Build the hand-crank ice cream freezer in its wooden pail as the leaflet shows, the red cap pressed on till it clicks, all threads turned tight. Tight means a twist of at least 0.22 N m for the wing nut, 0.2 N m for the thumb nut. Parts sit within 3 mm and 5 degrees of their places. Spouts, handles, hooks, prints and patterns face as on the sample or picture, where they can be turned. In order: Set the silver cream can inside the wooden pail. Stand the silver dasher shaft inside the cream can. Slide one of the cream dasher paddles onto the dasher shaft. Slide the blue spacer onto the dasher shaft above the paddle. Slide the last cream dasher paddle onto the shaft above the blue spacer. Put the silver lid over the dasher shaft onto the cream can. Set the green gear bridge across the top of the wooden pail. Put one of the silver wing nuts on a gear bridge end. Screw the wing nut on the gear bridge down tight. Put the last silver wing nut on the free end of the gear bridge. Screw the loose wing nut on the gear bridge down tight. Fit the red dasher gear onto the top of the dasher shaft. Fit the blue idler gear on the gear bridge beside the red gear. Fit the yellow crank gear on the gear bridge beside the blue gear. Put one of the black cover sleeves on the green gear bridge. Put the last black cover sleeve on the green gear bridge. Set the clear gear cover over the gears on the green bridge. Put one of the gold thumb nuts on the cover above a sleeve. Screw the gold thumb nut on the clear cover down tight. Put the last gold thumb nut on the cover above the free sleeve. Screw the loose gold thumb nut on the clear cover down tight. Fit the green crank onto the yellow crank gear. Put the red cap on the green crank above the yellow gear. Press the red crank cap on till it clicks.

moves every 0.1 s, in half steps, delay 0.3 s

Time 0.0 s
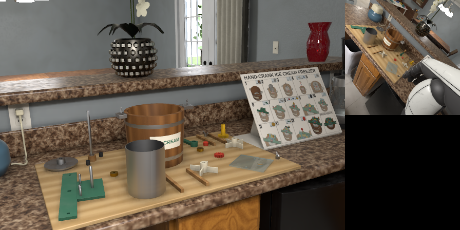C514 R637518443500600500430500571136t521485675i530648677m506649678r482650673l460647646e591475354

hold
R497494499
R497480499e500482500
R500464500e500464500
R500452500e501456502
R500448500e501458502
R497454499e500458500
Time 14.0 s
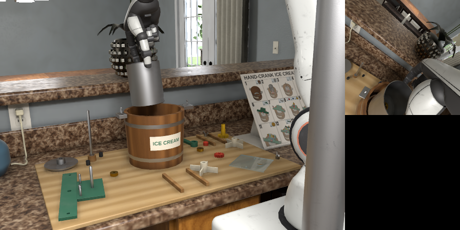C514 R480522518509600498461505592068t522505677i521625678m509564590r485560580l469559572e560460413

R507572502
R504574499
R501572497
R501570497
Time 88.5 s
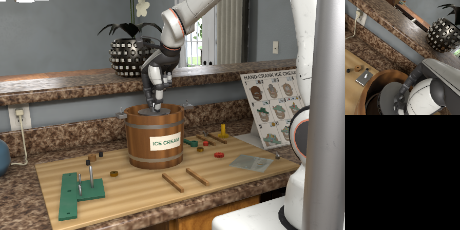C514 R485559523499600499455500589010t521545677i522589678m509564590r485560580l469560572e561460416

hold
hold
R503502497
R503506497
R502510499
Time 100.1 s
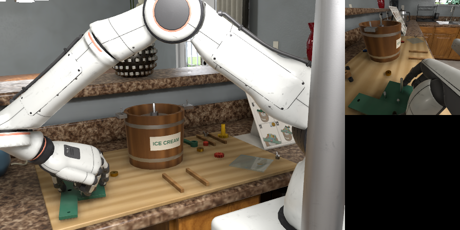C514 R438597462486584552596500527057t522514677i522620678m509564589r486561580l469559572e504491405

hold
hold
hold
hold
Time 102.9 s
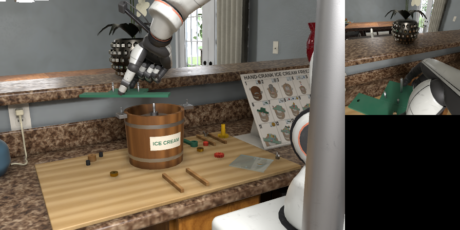C514 R469538509446584504509501600057t521514677i522620678m509564589r486561580l469559572e572457399

R519498527502482499500
R521500526500482500500
R520502529501482502500
R520502529501480502500
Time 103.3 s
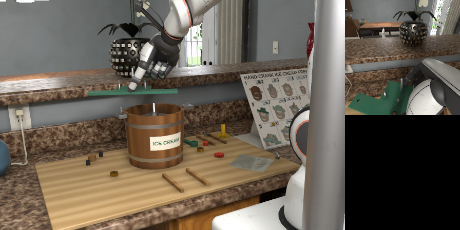C514 R472538514446584498497500600057t521514677i522620678m509564589r486561580l469559572e570457402

R523504532500478500500
R525506537500474500500
R527510541501470502500
R528514545501470502500
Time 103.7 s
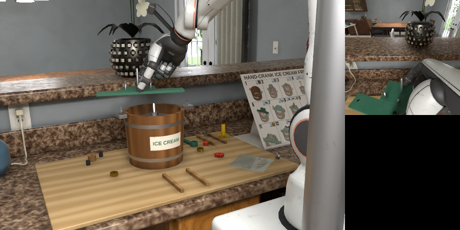C514 R476539520446584490482500598057t521514677i522620678m509564589r486561580l469559572e568458409

R526518539501474502500
R518522523501484502500
R508520505
R503508497
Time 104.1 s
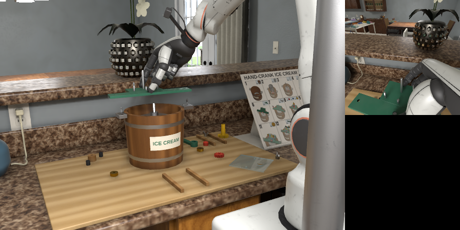C514 R482543529450584478461500592057t521514677i522620678m509564589r486561580l469559572e564461423

R501498497502500499500
hold
R502496499
R502500499
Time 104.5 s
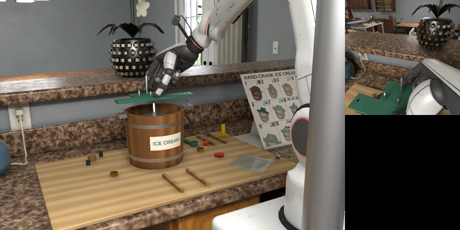C514 R483546531450583476456500590057t521514677i522620678m509564589r486561580l469559572e564462425

R502504499498500501500
R501506497
R500506500497500499500
R500508500
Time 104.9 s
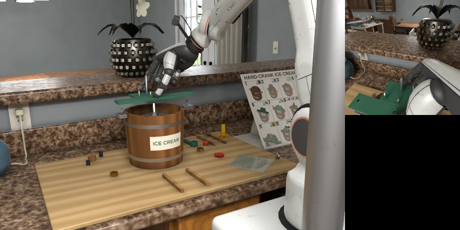C514 R483547531451584476456500590057t521514677i522620678m509564589r486561580l469559572e564462426

R499508498
R501508497
R503506497
R504508499
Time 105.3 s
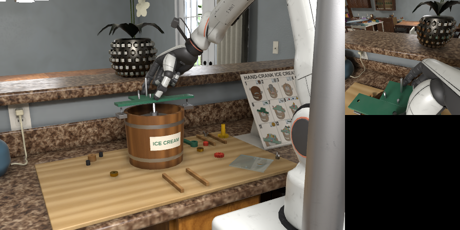C514 R483550531451584475456501590057t521514677i522620678m509564589r486561580l469559572e563463427

R502508499
R502508499
R502506499
R504506499
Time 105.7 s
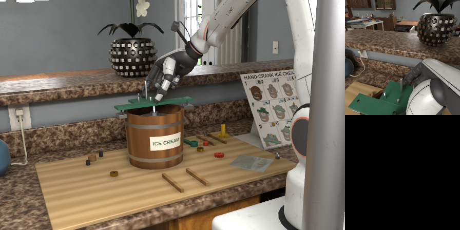C514 R483552531451584475456501590057t521514677i522620678m509564589r486561580l469559572e563463428

R504508499
R501508497
R501506497
hold
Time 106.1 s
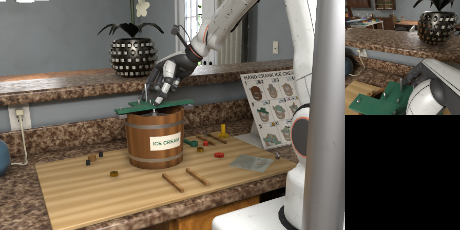C514 R483554531451584475456501590057t521514677i522620678m509564589r486561580l469559572e563463428

R501496497
hold
hold
hold
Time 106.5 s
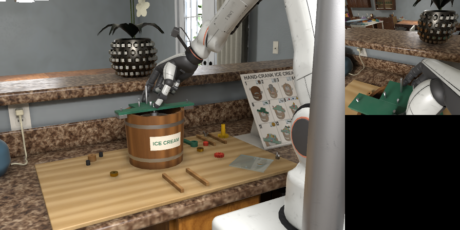C514 R483555531451584475456501590057t522514677i522620678m509564589r486561580l469559572e563464429

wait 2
R502498499t501527497i501473497l500500501
Rt500514499i500485499m500498506r500498503l500500503
Rt500499500i499500500m500497511r500497508l501497510
Rt500493500i500506500m500499509r501495509l501498507
Rt500492500i500507500m500500509r500499510
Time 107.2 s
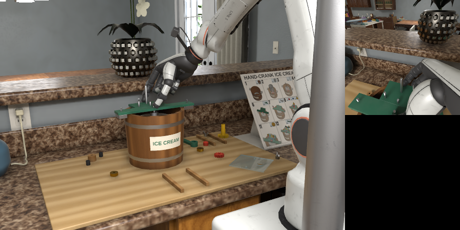C514 R482555531451584475456501590056t521514677i521620678m509563593r486559582l469559574e563463429

Rt500492499i500508499m500500507r500500506l500500502
Rt500495499i500502499m500500505r500500503l500500502
Rt500499500r500500501l500500502
Rt500501500i500499500l501500502
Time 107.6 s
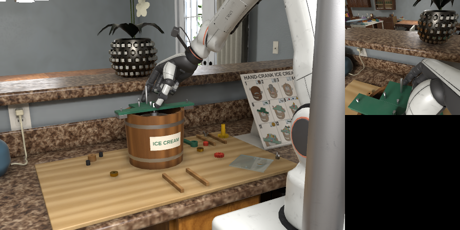C514 R483555531451584475456501590066t521506677i521627678m509562604r486557592l469557581e563464429

hold
Rt500502500l501499501
Rt500501500l500499501
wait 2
R503496497
R503494497
R501492497
R502490499
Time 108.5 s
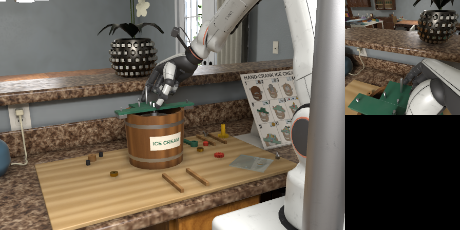C514 R483555531451584475456501590066t522506676i521626678m509562606r486557594l469556584e563463429

R502492499
hold
hold
R501484497t500503500i500496500
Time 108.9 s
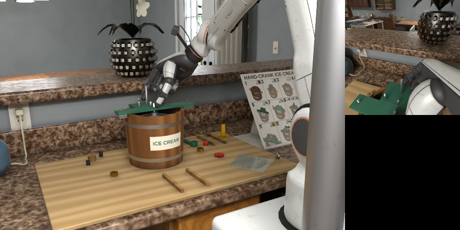C514 R483554531451584475456501590066t522506676i521626678m509562606r486557594l469556584e563463428

R501468497t500509500i500490500
R503444497t500513500i500486500
R506430498t500512500i500487500
R518440502501496497500t500511500i500488500
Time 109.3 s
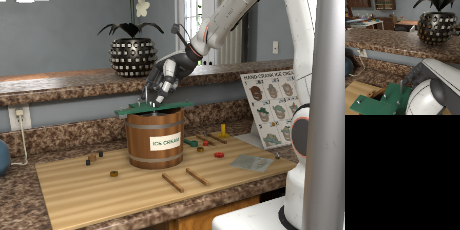C514 R483549531451584475456501590057t522512676i521619678m509562606r486557594l469556584e563463427

R534464506503494497500t500510500i500489500
R562490510504488494500t500509500i500489500
R586510512508484493500t500509500i500489500
R597520512508482493500t500510500i500489500
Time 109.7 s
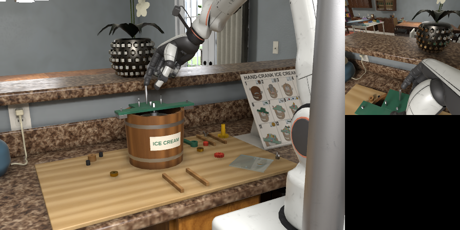C514 R486539532453585475454501589038t522525676i521606678m509562606r486557594l469556584e565462424

R604524509509478490500t499510500i500489500
R604528503508476488500t499510500i500491500
R600532498509476490500t500510500i500496500
R595536491509474490500t500501500i500498500l501500500
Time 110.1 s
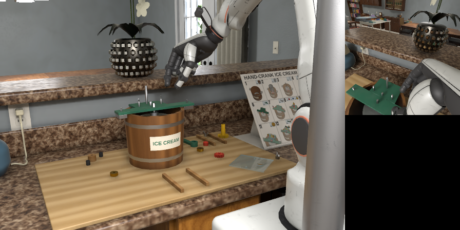C514 R507543534462589475442498582019t522536677i522592678m509562606r486557593l469556584e569462427

R596540487510472488500t501509497i502489497m500500497r500501498l501500498
R594544483510472488500t500502500i500498500m499500500r500501500l501500500
R593548481511470489500t501507499i501495499m500500499r500500499l500500499
R589550481511470489500t501514496i501489496m500500496r500501497l500500497
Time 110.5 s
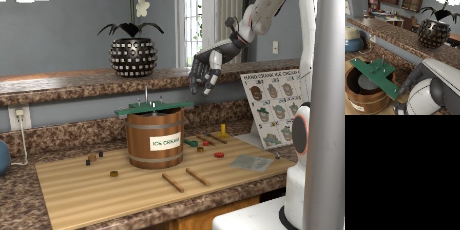C514 R532552533475594477426497567004t522547675i523582677m509562604r486557593l470556583e573463430

R588552479511470489500t499499501i499503501m500500501r500500501l500500501
R589554476511468489500t500502500i500499500m500500501r499500500l500500501
R587558475512470491500t499491503i498510503m500500503r500500503l500500503
R587560475513470491500m500500501r500500501
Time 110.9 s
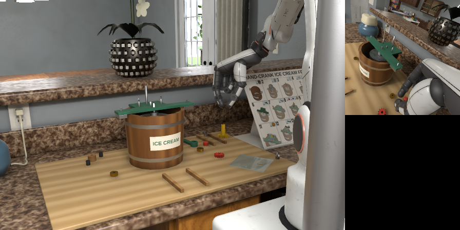C514 R552563529486597482413497549000t522553675i523580676m509562603r486557592l470556583e578465433

R585560476513468491500
R583560477514468492500
R582562475514470492500
R575560478512472493500
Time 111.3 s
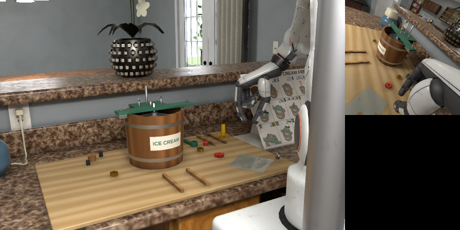C514 R572576524495599491404498527006t521547677i522585678m509562605r486557594l469556585e583467437

R558552484509478496500
R534542489505486496500
R515530494
R501514497
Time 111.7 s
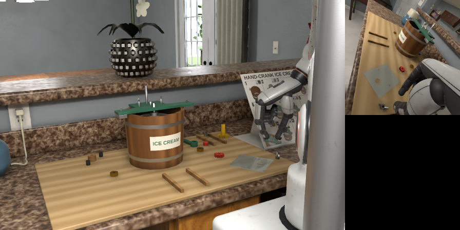C514 R587589521499600499400499508006t521546677i522585678m509562605r486557594l469556585e589470441

hold
hold
R499498498
hold
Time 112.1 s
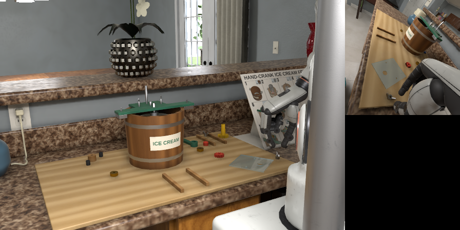C514 R588592520500600499400500507006t521547677i522585678m509562605r486557594l469556585e590471443

hold
R497500499
hold
hold
R499498498
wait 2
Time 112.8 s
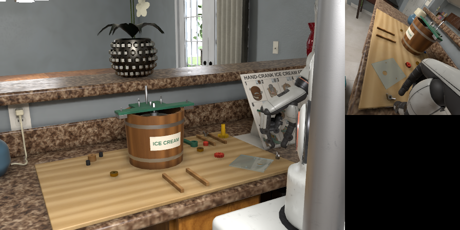C514 R587592520500600499400500507006t521547677i522585678m509562605r486557594l469556585e590471443

R499500496
R498504494
R495508493503500501500
R495510493
R497508493
R498508494
R499510498
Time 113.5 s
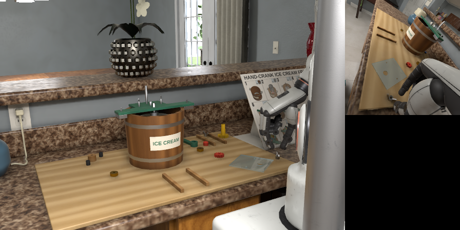C514 R587594519500600500400500507006t521546677i522585678m509562605r486557594l469556585e590471442

R499510498
R499510498
R499508498
R499508498
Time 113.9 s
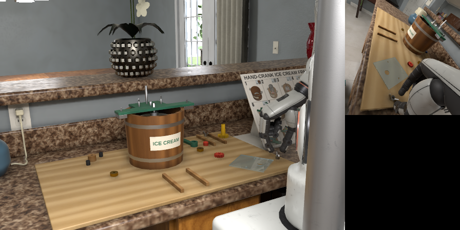C514 R586597519500600500400500507006t521547677i522585678m509562605r486557594l469556585e590472443

R499510498
R499510498
R499510498
R499510496
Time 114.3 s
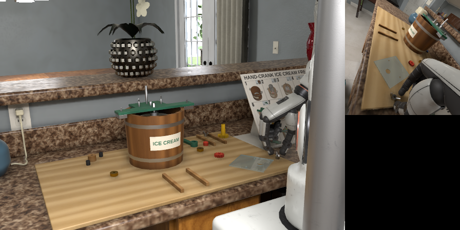C514 R586599519500600500400500507006t521547677i522585678m509562605r486557594l469556585e591473444

R499498498
R501498497
Ri500502501
hold
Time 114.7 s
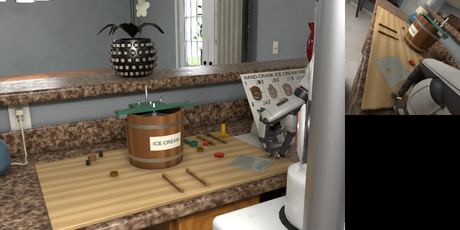C514 R586599519499600500400499507006t521547677i522585678m509562605r486557594l469556585e591473445

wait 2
Rt500504500i500496500
Rt500505500i500495500
Rt500505500i500494500
Rt500505500i501493500
Rt500505500i501493500
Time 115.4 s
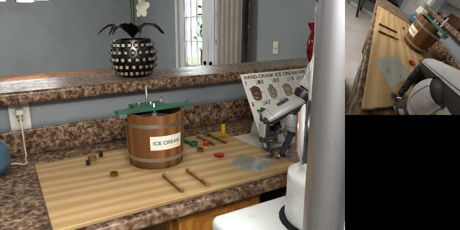C514 R586599519499600500400499507004t521548677i522585679m509562605r486557594l469556585e591473445

Rt500505500i501492499
Rt500505500
Rt500502499
Rt501506497i502491497m500500498r500500498l501500498
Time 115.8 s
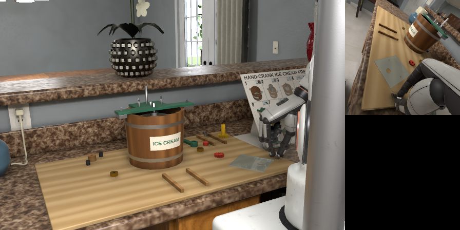C514 R586599519499600500400499507000t521554677i523578679m509562605r486557594l469556585e591473445

Rt501510496i502486495m500499495r500500496l501501496
Rt501513496i502486495r500500496
R499496498m500500495r500500496l501501496
R499488498m500500495r500500496l501501497
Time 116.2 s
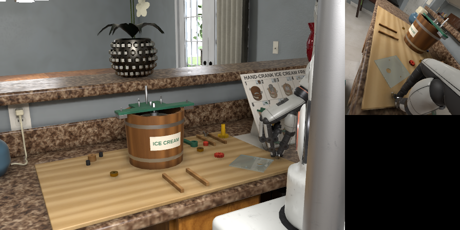C514 R586599519499600500400499507000t522555676i523575679m509562604r486557593l470556584e591473445

R497474499r500500496l501501497
R487456501t501512496m500500496r500501496l500501497
R472442504m500500496r500501496l500501497
R447440512
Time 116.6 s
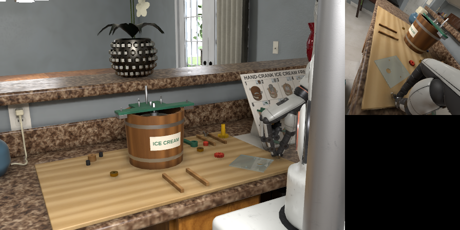C514 R586598519500600500400499507000t521556676i523575678m509562597r486557587l470557579e590472443

R427442517m500501496r499501496l500501497
R417444519
R419444518501500502500
R418442521m500502498r500502498l500500499
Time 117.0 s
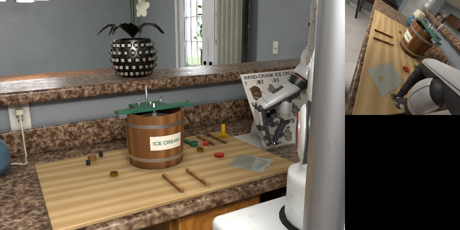C514 R578586521500600501400500507000t521556676i523575678m509562593r486558583l470558575e584468438

R420444520
R419442518
R421444518501500504500
R420442520
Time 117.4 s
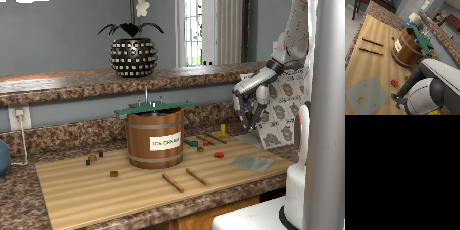C514 R559574526500600500400500507000t521556676i523575678m509564590r486560580l469559573e578466436

R422444519
R420444520
R421444522
R419446525501500502500
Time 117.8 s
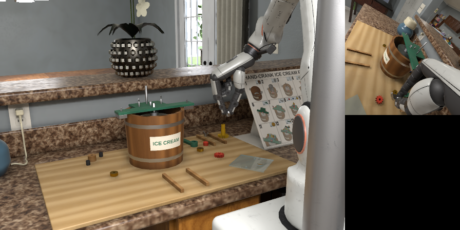C514 R540560532499600501400499507000t521556676i523575678m509564589r486560579l469559573e573465435

R421452522
R424462519500498500500
R437478514
R464500507
